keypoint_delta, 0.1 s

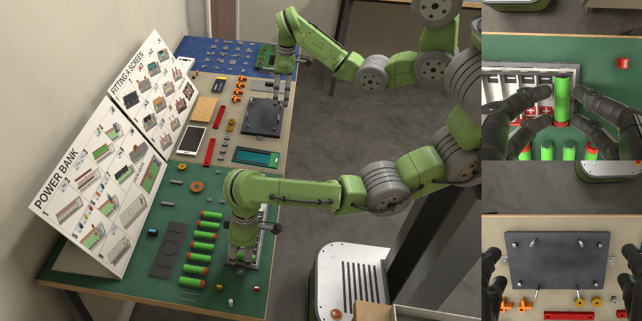R 157 761 1150, 0 100 0, -15 0 -99, 126, tips 18 -74 147, 18 74 147, -18 74 147, -18 -74 147. L 16 858 545, 0 100 0, -17 0 -99, 21, tips 19 19 147, 18 -19 147, -18 -19 147, -18 19 147. Base. Camera 899, 1 69 72, 100 -1 0

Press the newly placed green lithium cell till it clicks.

R500500500 L499496500501499496503499505i500499500m500500500r500500500 B500500500
